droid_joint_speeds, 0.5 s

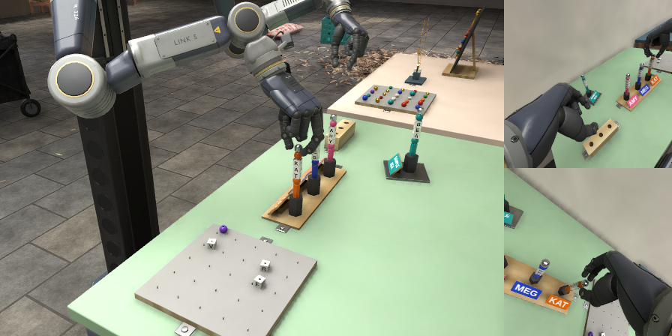R joints 36 36 -74 96 8 -79 48, 521 -113 147, 0 -1 -100, 100 -8 0, 21, tips 14 29 125, 24 64 125, 6 64 125, -10 42 61, -22 39 56. L joints 68 24 -35 95 62 -92 -30, 450 302 205, 1 -41 -91, -93 33 -15, 18, tips 15 -23 124, 15 -71 126, 6 -43 74, -10 -40 66, -21 -39 59. Torso joints 704. Base. Camera 824 -792 487, -45 76 -47, 86 51 0

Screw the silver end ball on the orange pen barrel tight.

[0.30, 0.45, -0.15, -0.38, 1.81, 0.56, -2.38, 0.78, 0.000, 0.000, 0.000, 0.000, 0.000, 0.000, 0.000, 0.000, 0.000, 0.000, 0.000, 0.005, 0.000, 0.000, 0.005, 0.00, 0.00, 0.00, 0.00, 0.00, 0.00, 0.00, 0.81, 0.000, 0.000, 0.000, 0.000, 0.000, 0.000, 0.000, 0.000, 0.000, 0.000, 0.000, 0.000, 0.000, 0.000, 0.000, 0.001, 0.000, 0.000, 0.000]
